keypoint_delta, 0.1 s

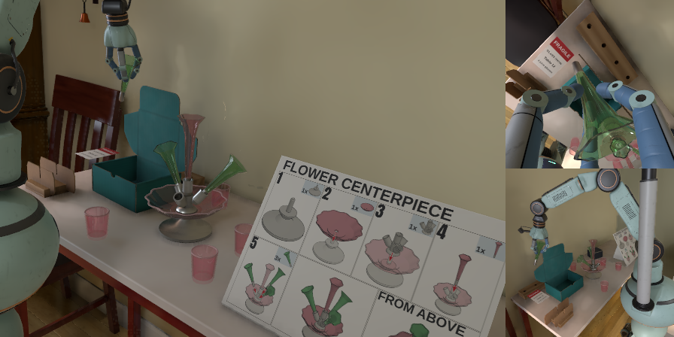R -359 198 1371, 9 97 21, 95 -2 -33, 19, tips 0 -17 146, 15 9 146, -16 9 146. Base. Camera 1306, 3 31 95, 100 -9 0

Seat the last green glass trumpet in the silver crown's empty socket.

R509487465510498498479502501t500511494i485492492m514494493 B500500500
